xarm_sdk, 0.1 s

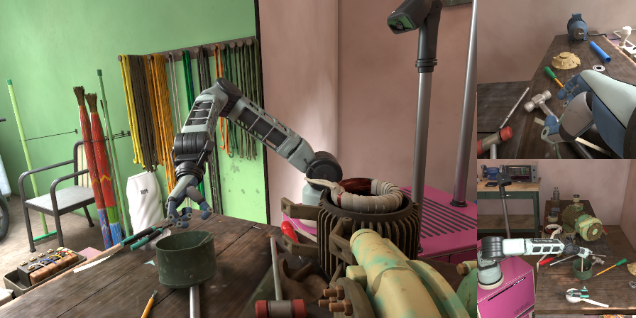R 767 396 148, -38 62 -68, 87 49 -4, 19, tips 14 17 90, 14 61 91, 6 37 62, -8 34 56, -18 33 49. Camera 780 979 419, -18 -95 -24, -98 20 -7
arm.set_servo_cartesian([766.9, 396.0, 148.2, -177.0, -46.7, 117.1])
arm.set_gripper_position(202)
arm.move_thumb(14.1, 17.3, 90.4)
arm.move_index(13.9, 61.4, 91.3)
arm.move_middle(5.5, 36.6, 61.9)
arm.move_ring(-8.0, 34.0, 55.6)
arm.move_little(-17.6, 33.0, 49.5)

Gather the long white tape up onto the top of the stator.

arm.set_servo_cartesian([751.5, 368.2, 176.7, -176.2, -43.4, 115.1])
arm.set_gripper_position(200)
arm.move_thumb(14.1, 17.0, 90.5)
arm.move_index(13.4, 60.8, 91.1)
arm.move_middle(5.5, 36.7, 61.7)
arm.move_ring(-8.0, 34.1, 55.7)
arm.move_little(-17.4, 33.0, 49.7)
